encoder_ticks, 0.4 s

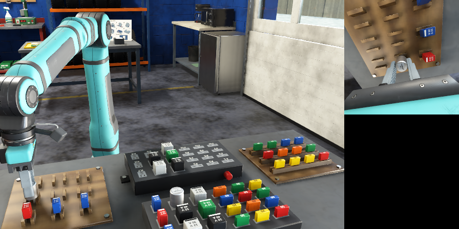R joints 18 -2 105 0 77 68, 605 -179 41, 0 0 -100, 100 7 0, 28. Camera 1283 1 460, -91 22 -36, 23 97 0
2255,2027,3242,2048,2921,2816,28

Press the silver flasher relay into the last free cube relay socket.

2242,2012,3210,2049,2969,2829,0
